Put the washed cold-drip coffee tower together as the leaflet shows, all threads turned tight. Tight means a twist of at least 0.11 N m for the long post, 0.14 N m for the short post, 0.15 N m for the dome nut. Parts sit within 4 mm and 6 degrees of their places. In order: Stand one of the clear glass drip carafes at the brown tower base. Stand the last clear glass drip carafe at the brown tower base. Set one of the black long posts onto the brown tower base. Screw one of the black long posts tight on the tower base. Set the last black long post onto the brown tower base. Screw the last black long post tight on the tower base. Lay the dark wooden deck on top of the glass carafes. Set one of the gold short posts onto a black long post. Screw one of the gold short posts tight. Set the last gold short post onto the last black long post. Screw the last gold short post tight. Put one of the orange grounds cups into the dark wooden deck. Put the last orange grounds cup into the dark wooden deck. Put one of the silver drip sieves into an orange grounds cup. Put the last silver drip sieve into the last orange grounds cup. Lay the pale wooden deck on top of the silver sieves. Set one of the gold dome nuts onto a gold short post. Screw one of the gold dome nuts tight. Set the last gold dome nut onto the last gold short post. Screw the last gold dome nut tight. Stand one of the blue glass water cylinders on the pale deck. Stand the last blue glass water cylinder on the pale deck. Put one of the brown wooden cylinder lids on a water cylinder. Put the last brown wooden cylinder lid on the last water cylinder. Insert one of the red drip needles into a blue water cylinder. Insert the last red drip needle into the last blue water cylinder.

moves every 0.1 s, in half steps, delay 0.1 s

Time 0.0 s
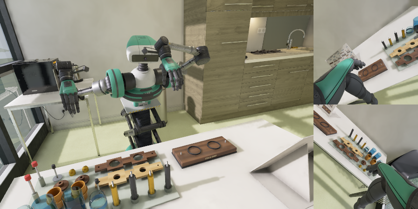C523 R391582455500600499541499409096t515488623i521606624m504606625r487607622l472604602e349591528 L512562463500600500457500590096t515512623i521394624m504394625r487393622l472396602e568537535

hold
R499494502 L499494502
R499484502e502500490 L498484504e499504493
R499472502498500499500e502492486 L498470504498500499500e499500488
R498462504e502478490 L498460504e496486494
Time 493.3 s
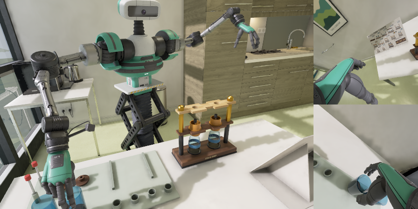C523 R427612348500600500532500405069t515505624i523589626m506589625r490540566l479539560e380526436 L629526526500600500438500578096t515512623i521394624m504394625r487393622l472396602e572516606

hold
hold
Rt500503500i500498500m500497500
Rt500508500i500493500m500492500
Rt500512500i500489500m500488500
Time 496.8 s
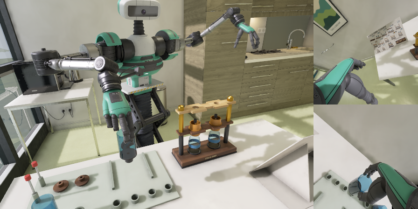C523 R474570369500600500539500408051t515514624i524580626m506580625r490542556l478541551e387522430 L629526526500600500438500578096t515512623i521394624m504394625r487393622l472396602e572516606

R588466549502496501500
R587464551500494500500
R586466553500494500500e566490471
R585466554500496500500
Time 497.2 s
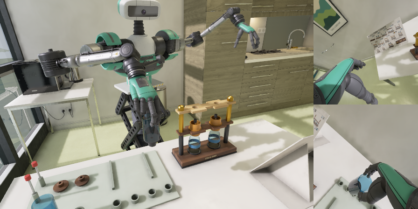C523 R493563380500600500543500410051t515514624i524580626m506580625r490542556l478541551e400523423 L629526526500600500438500578096t515512623i521394624m504394625r487393622l472396602e572516606

R582466555500496500500
R582466557500494500500
R581466559500494500500
R582466562500496500500e584482490
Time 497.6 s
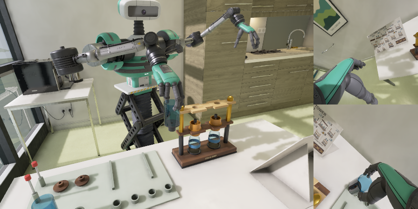C523 R512556392500600500546500411051t515514624i524580626m506580625r490542556l478541551e415520417 L629526526500600500438500578096t515512623i521394624m504394625r487393622l472396602e572516606

R580466561500496500500e581478496
R579466563501494498500e579480501
R578468565501494498500e581482506
R576468564500496500500e585478512
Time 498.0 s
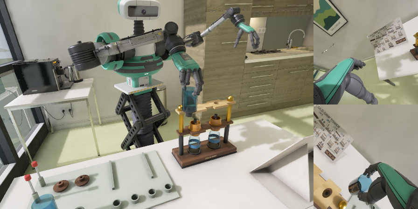C523 R530548405500600500549500413051t515514624i524580626m506580625r490542556l478541551e434516416 L629526525500600500438500578096t515512623i521394624m504394625r487393622l472396602e572516606

R576466564500496500500
R577466566500494500500
R576468566
R573468562498496499500
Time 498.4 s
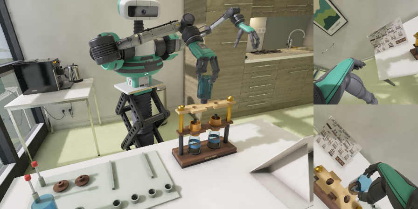C523 R547542419499600501552501415051t515514624i524580626m506580625r490542556l478541551e453512420 L629526526500600500438500578096t515512623i521394624m504394625r487393622l472396602e572516606

R565480554499496497500
R553502547501496498500e550490530
R536524532
R516538514
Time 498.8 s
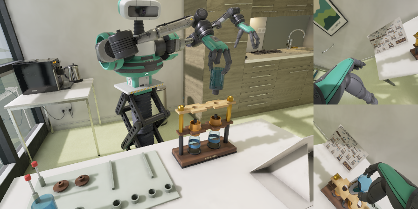C523 R562538432499600500555501416051t515514624i524580626m506580625r490542556l478541551e468509427 L629526526500600500438500578096t515512623i521394624m504394625r487393622l472396602e572516606

R503542503
R498530499
R498518499
hold
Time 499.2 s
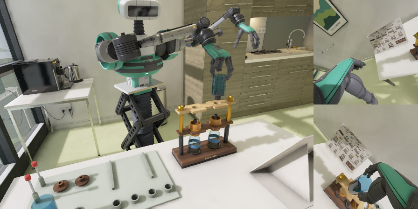C523 R564546433500600500555500416051t515514624i524580626m506580625r490542556l478541551e469512428 L629526525500600500438500578096t515512623i521394624m504394625r487393622l472396602e572516606

hold
hold
hold
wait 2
R499502502
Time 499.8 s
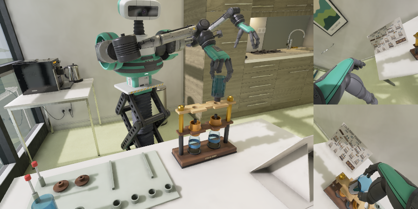C523 R564547433500600500555500416051t515514624i524580626m506580625r490542556l478541551e469513428 L629526526500600500438500578096t515512623i521394624m504394625r487393622l472396602e572516606

R497508503499500497500
R497510503
R497510501
R500510500
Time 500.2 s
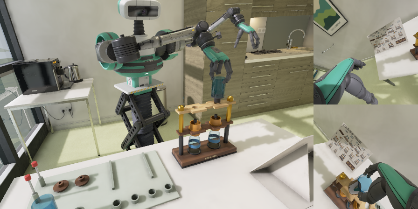C523 R564549434501600500555499416051t515514624i524580626m506580625r490542556l478541551e468514427 L629526526500600500438500578096t515512623i521394624m504394625r487393622l472396602e572516606

R500510500
R500510500
R500510500
R500510500
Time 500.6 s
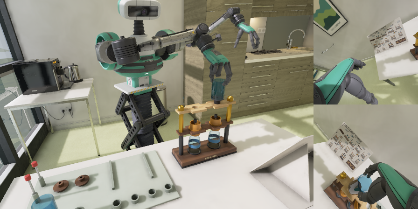C523 R564551434501600500555499416051t515514624i524580626m506580625r490542556l478541551e468515427 L629526526500600500438500578096t515512623i521394624m504394625r487393622l472396602e572516606

R499510502
R497510501
R498510499
R500510500
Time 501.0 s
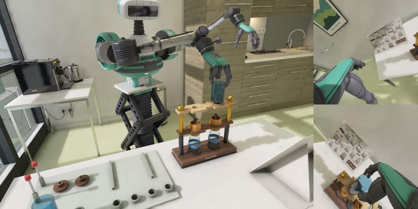C523 R564554434501600500555499416051t515514624i524580626m506580625r490542556l478541551e468516427 L629526526500600500438500578096t515512623i521394624m504394625r487393622l472396602e572516606

R500510500
R500510500
R500506500
hold
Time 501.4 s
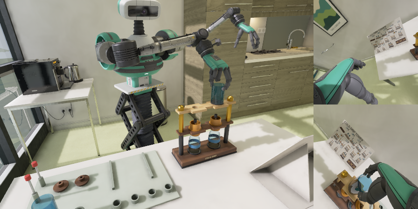C523 R564556434501600500555500416051t515514624i524580626m506580625r490542556l478541551e468518427 L629526526500600500438500578096t515512623i521394624m504394625r487393622l472396602e572516606

hold
Rt500514498i500493499m500493499
Rt500503500i500498500m500498500
Rt500499500i500501500m500501500
Rt500499500i500502500m500501500
Rt500499500i500502500m500502500
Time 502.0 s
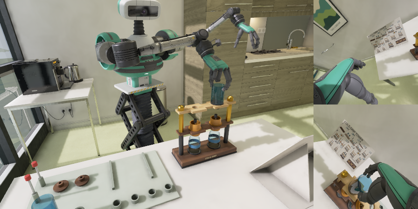C523 R564556434501600500555499416054t515512625i524581626m506581626r490542556l478541551e468518427 L629526526500600500438500578096t515512623i521394624m504394625r487393622l472396602e572516606

Rt500498500i500503500m500502500
Rt500493500i500506500m500507500r500499502l500499501
Rt500492500i500507500m500507500r500497503l501497503
Rt500495500r500499506l501498505
Rr500499504
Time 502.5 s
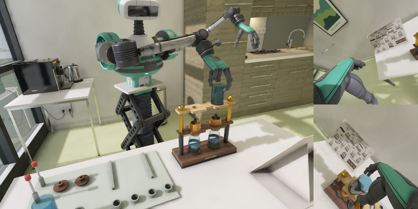C523 R564556434501600500555499416068t515505625i524588626m506589626r490540558l479539553e468518427 L629526526500600500438500578096t515512623i521394624m504394625r487393622l472396602e572516606

Rr500500503
Rr500500502l500500502
R498494499r500500502
R496478498r500500502l500500502
R487464494r500500502
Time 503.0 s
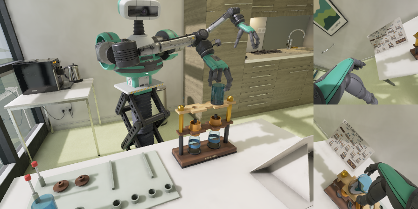C523 R564556434501600500555499416070t515504625i524589626m506589626r490540563l479539557e468518427 L629526526500600500438500578096t515512623i521394624m504394625r487393622l472396602e572516606

R471462482r500500502l500500502e474478486
R450470470r500500502
R429492458500502500500
R418514449
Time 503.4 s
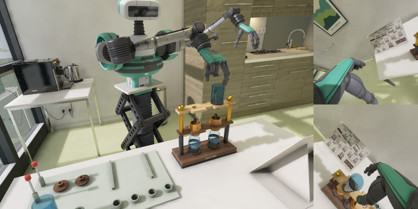C523 R557549430501600500555499416070t515504625i524589626m506589626r490540565l478539559e462514423 L629526526500600500438500578096t515512623i521394624m504394625r487393622l472396602e572516606

R412528446501504503500
R412534448e405514476
R412534448502502501500
R412534446500504500500
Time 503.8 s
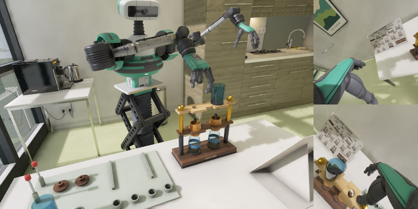C523 R539554419501600500553499415070t515504625i524589626m506589626r490540566l478539559e443518417 L629526525500600500438500578096t515512623i521394624m504394625r487393622l472396602e572516606

R412534446
R412534446
R412534448502502501500
R412534448502504501500e408504519
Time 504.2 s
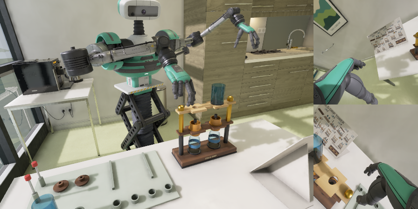C523 R519562407501600500551499414070t515504625i524589626m506589626r490540566l478539559e421522417 L629526526500600500438500578096t515512623i521394624m504394625r487393622l472396602e572516606

R412534448499504502500e410500524
R412534446499504502500
R414534447
R414534447500502500500
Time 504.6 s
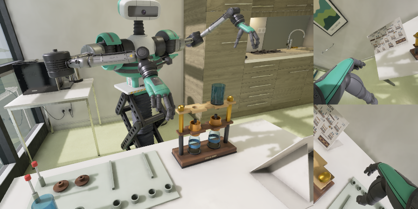C523 R500569396500600500549500413070t515504625i524589626m506589626r490540566l478539559e401523422 L629526526500600500438500578096t515512623i521394624m504394625r487393622l472396602e572516606

R412534448500504500500
R412534448500504500500
R412534446
R412534446500504500500
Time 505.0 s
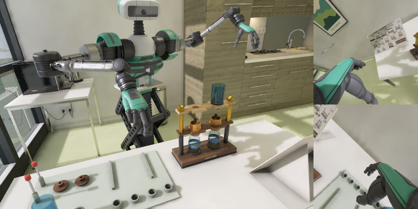C523 R480577385500600500547500412070t515504625i524589626m506589626r490540566l478539559e386523431 L629526526500600500438500578096t515512623i521394624m504394625r487393622l472396602e572516606

R412532446
R412534446
R412534446500504500500
R412534446
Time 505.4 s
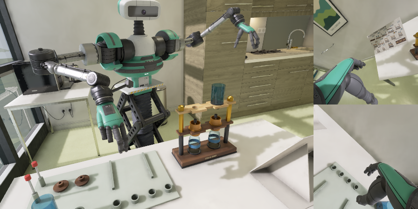C523 R461585373500600500546500411070t515504625i524589626m506589626r490540566l478539559e377522439 L629526526500600500438500578096t515512623i521394624m504394625r487393622l472396602e572516606

R412534446499504502500
R412534446
R412534446498502499500
R412534448498504499500
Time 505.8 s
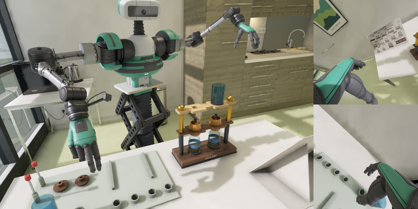C523 R441592361500600501543501410070t515504625i524589626m506589626r490540566l478539559e374521442 L629526526500600500438500578096t515512623i521394624m504394625r487393622l472396602e572516606

R413532449
R419530452500502500500
R428528456500502500500
R439524461499502502500
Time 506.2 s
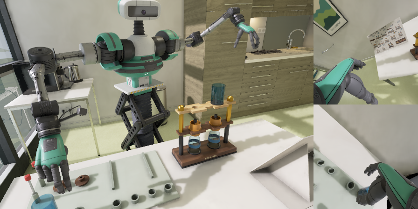C523 R422600350500600501542500409070t515504625i524589626m506589626r490540566l478539559e374521442 L629526526500600500438500578096t515512623i521394624m504394625r487393622l472396602e572516606

R451518469499502502500
R460516477
R470512484
R481506489498502499500
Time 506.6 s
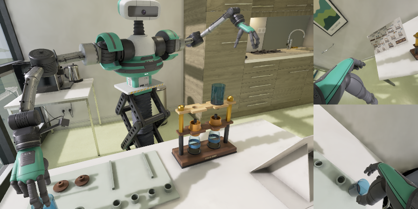C523 R411604343500600501541501409070t515504625i524589626m506589626r490540566l478539559e377523439 L629526526500600500438500578096t515512623i521394624m504394625r487393622l472396602e572516606

R492502494
hold
hold
hold
hold
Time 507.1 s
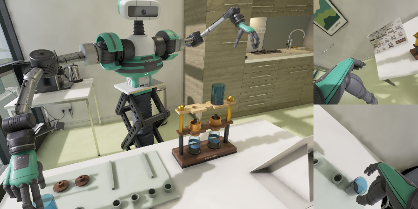C523 R408605342500600500540500408070t515504625i524589626m506589626r490540566l478539559e378524438 L629526526500600500438500578096t515512623i521394624m504394625r487393622l472396602e572516606

R500510500t500501500m500499500
R501522503t501505500i500498500m500497500r500500499l501500499
R501526503t500501500i500499500m500499500r499500500l501500500
R500526500t500499500
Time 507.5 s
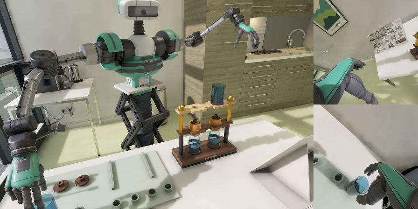C523 R408608342500600500540500408066t515507625i524589626m506588626r490540566l479539559e378525438 L629526526500600500438500578096t515512623i521394624m504394625r487393622l472396602e572516606

R500522500m500501500
R500516500
R500508500r501500500
hold
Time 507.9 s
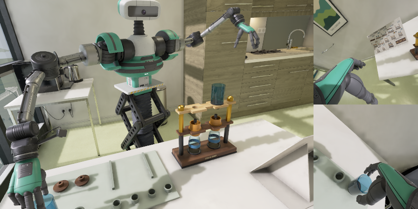C523 R408613342500600500540500408068t515505625i524588626m506588626r489540566l479539559e380526436 L629526526500600500438500578096t515512623i521394624m504394625r487393622l472396602e572516606

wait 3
Rt500505500i500495500m500494500
Rt500510500i500490500m500489500
Rt500511500i500489500m500488500
Rt500509500i500496500m500495500
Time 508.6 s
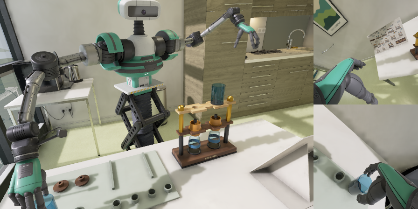C523 R409613342500600500540500408059t515509625i524584626m506583626r490540566l479539559e380526436 L629526526500600500438500578096t515512623i521394624m504394625r487393622l472396602e572516606

Rt500501500
Rt501510499i499496499m500495498r500500498l500500499
Rt501517498i499491499m500491498r500500497l500500497
Rt501520497i499490499m500490497l501500497
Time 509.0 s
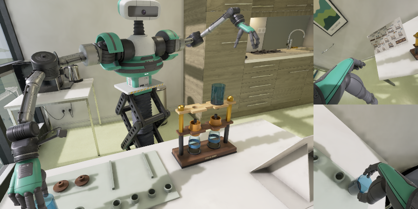C523 R409613342500600500540500408053t515512625i524580626m506580626r490540566l479539559e380526436 L629526526500600500438500578096t515512623i521394624m504394625r487393622l472396602e572516606

Rt501521497i499489499m500488498r500500497
Rr500500497l501501497
hold
Rr499500497l500500498
